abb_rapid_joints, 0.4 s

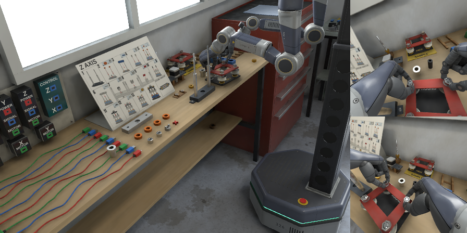R joints -38 7 19 89 21 -53 13, 461 46 79, -10 52 -85, 98 18 0, 4, tips 14 33 124, 16 60 125, 7 45 63, -10 43 56, -22 42 51. L joints -61 -1 60 101 9 -60 16, 478 152 80, 5 -31 -95, -98 -19 0, 4, tips 15 -33 124, 16 -60 125, 6 -45 63, -10 -43 56, -22 -42 51. Torso joints 669. Base. Camera -336 1414 698, 56 -65 -51, -79 -61 -8
T_ROB_R: MoveAbsJ [-38.3,6.9,18.6,88.9,21.5,-53.5,13.2], vmax, fine, tool0;
T_ROB_R: g_MoveTo 4.4;
T_ROB_R: Set_thumb [14.4,33.0,124.2];
T_ROB_R: Set_index [16.2,60.0,125.2];
T_ROB_R: Set_middle [6.6,44.7,63.1];
T_ROB_R: Set_ring [-10.5,42.7,55.9];
T_ROB_R: Set_little [-22.1,41.9,50.7];
T_ROB_L: MoveAbsJ [-60.6,-0.6,59.9,100.6,8.7,-60.5,16.2], vmax, fine, tool0;
T_ROB_L: g_MoveTo 4.5;
T_ROB_L: Set_thumb [15.1,-32.9,124.0];
T_ROB_L: Set_index [15.5,-60.1,125.4];
T_ROB_L: Set_middle [6.5,-44.6,62.8];
T_ROB_L: Set_ring [-9.9,-43.3,55.6];
T_ROB_L: Set_little [-21.9,-41.9,51.2];
Set_torso [669.2];
Set_base [0.0,0.0,0.0];

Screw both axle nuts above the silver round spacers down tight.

T_ROB_R: MoveAbsJ [-30.1,20.6,22.6,73.7,36.1,-73.8,-24.1], vmax, fine, tool0;
T_ROB_R: g_MoveTo 8.2;
T_ROB_R: Set_thumb [13.9,29.9,124.4];
T_ROB_R: Set_index [15.9,62.8,125.3];
T_ROB_R: Set_middle [6.6,44.7,63.0];
T_ROB_R: Set_ring [-10.7,42.9,55.6];
T_ROB_R: Set_little [-21.7,41.9,50.6];
T_ROB_L: MoveAbsJ [-65.3,-1.5,50.4,101.2,-19.7,-65.3,61.4], vmax, fine, tool0;
T_ROB_L: g_MoveTo 8.1;
T_ROB_L: Set_thumb [15.0,-30.0,124.0];
T_ROB_L: Set_index [15.4,-63.6,125.3];
T_ROB_L: Set_middle [6.5,-44.6,62.7];
T_ROB_L: Set_ring [-10.0,-43.6,55.4];
T_ROB_L: Set_little [-21.5,-41.9,51.3];
